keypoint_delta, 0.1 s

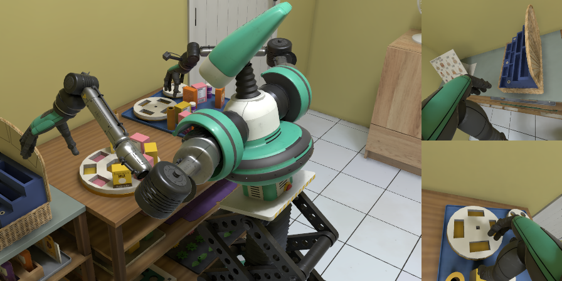R -148 851 1807, -17 97 -15, -45 6 89, 57, tips 15 11 124, 24 83 126, 6 83 125, -10 40 66, -22 39 59. L -397 665 1039, 1 100 -1, 100 -1 -2, 96, tips 15 12 123, 21 -106 124, 4 -106 125, -13 -107 122, -28 -104 102. Base. Camera 1753, 1 52 86, 100 -2 0

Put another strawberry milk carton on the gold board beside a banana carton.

R534499550494501503493498493t500500500i500500500m500500500r500500500l500500500 L500500500 B500500500
